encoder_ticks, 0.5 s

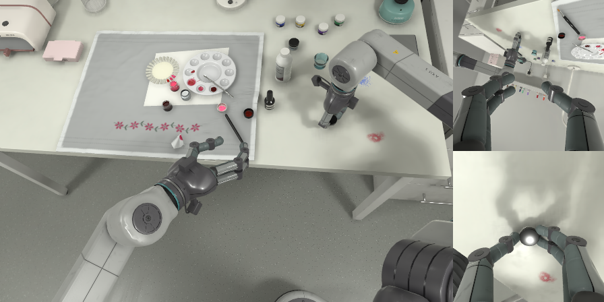R joints -38 58 58 102 -108 94 -97, 351 -629 23, 0 0 -100, -16 -99 0, 25, tips 0 -22 145, 12 19 146, -12 21 146. L joints 111 5 -102 84 -34 23 50, 479 -328 264, -11 -90 -43, 97 -2 -22, 43, tips 0 30 145, 12 -30 146, -12 -29 146. Torso joints 145. Camera 290 -124 855, 29 -30 -91, -85 -52 -10
1613,2706,2708,3206,817,3115,949,25,0,-22,145,12,19,146,-12,21,146,3314,2100,890,3004,1656,2313,2616,43,0,30,145,12,-30,146,-12,-29,146,145

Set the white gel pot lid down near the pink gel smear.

1614,2705,2690,3200,813,3097,948,10,0,-16,143,12,15,145,-12,15,145,3315,2099,889,3002,1656,2314,2617,43,0,30,145,12,-30,146,-12,-29,146,145
